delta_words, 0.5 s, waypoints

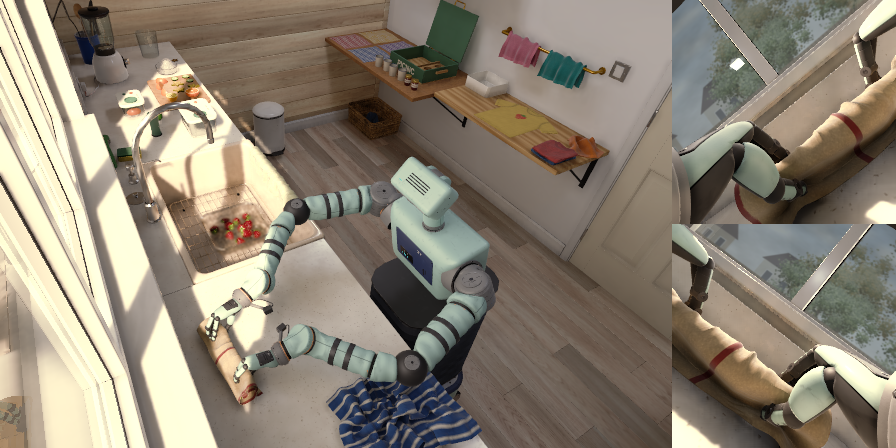R -288 1117 731, -36 79 -50, -65 -59 -48, 18, tips 12 14 105, 19 44 106, 4 44 107. L -199 1118 609, -58 79 -19, 65 59 48, 17, tips 12 -14 105, 17 -44 106, 3 -44 107. Base. Camera 2063, 4 67 74, 100 -6 0

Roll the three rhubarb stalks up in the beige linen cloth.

R right 12 down 6 away 7 tipaway 1 tipright 1 close 15t500512498i499493498m500494497 L right 13 down 5 away 7 tipaway 1 tipright 1 close 15t501487498i500507498m500505498 B499500500
